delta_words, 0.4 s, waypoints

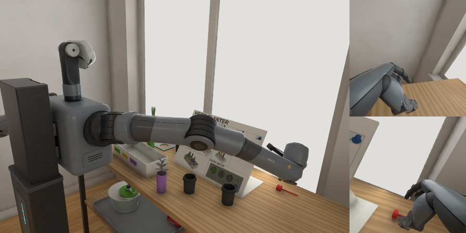R 470 511 893, -9 93 36, 78 -16 60, 30, tips 17 15 124, 26 78 125, 6 44 75, -13 40 66. L -546 511 1518, 57 67 48, 68 -5 -73, 29, tips 17 -15 123, 26 -77 125, 6 -44 75, -13 -40 67. Camera 616, 1 29 96, 100 -3 0

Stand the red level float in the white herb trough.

R right 20 down 37 away 2 cw 3 close 1t500500500i500500500m500500500r500500500 L right 0 tipaway 0 open 1t500500500i500500500m500500499r500501500
